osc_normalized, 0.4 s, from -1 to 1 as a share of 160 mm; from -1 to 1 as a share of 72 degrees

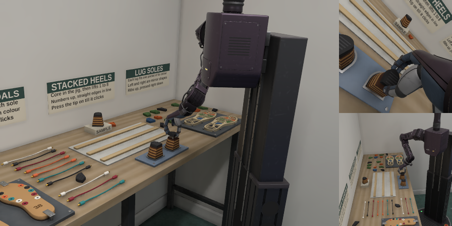R 169 -311 85, 0 0 -100, 73 -68 0, 38, tips 14 13 104, 20 63 105, 6 63 105, -9 36 47, -18 35 43. Base. Camera 363 1028 601, -12 -95 -30, -99 11 5

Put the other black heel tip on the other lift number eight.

[-0.011, 0.005, -0.046, 0.001, 0.000, 0.007, 0.42, 0.000, 0.000, 0.000, 0.000, 0.000, 0.000, 0.000, 0.000, 0.000, 0.000, 0.000, 0.000, 0.000, 0.000, 0.000, 0.000, 0.000, 0.000]
